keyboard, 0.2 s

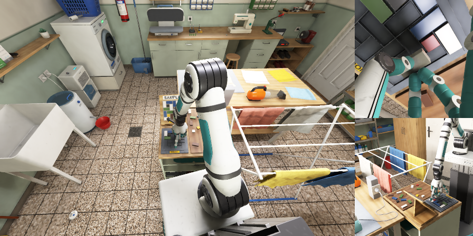R 19 818 500, 1 100 -1, 100 -1 1, 11, tips 0 -13 147, 100 -33 140, 7 12 146, -7 12 146, -92 -30 144. Base. Camera 885, 0 78 63, 100 0 0

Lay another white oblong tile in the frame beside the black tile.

> a34 f5 w13 q1 x11 index -1 0 1 little 1 1 1
